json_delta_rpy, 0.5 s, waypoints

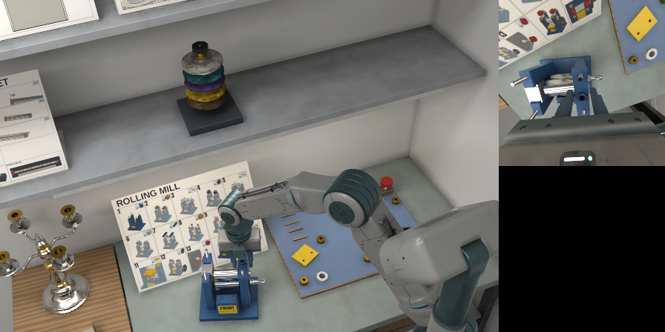R 493 333 165, 0 -1 -100, -32 -95 1, 33. Base. Camera -442 553 1417, 71 -20 -68, -33 -94 -6

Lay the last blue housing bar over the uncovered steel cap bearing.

{"arm": {"position": {"x": 6.0, "y": -27.7, "z": 54.7}, "rotation": {"roll": 0.1, "pitch": -0.1, "yaw": -4.3}}}
